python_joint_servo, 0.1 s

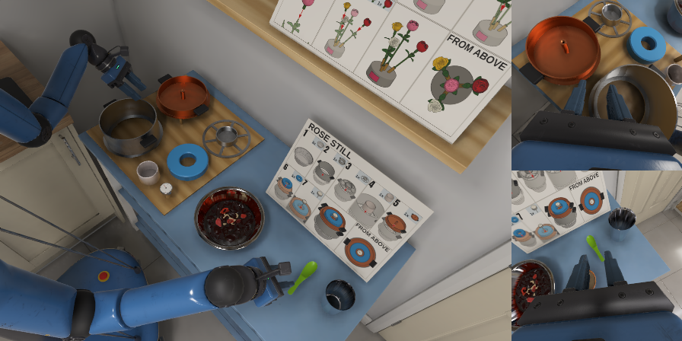R joints 18 9 106 14 -73 162, 612 -340 186, 69 1 -72, 1 -100 0, 30. L joints 50 11 97 41 -101 104, 463 450 137, 51 -38 -77, -59 -80 0, 40. Torso joints 754. Base. Camera 389 -522 1050, 28 47 -83, 90 -42 6
right.servo_j([0.321, 0.161, 1.846, 0.236, -1.281, 2.832])
right.gripper.move(0.030)
left.servo_j([0.873, 0.184, 1.693, 0.711, -1.767, 1.817])
left.gripper.move(0.040)
torso.move(0.754)
base.move(0.000, 0.000, 0.000)

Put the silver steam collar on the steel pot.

pass
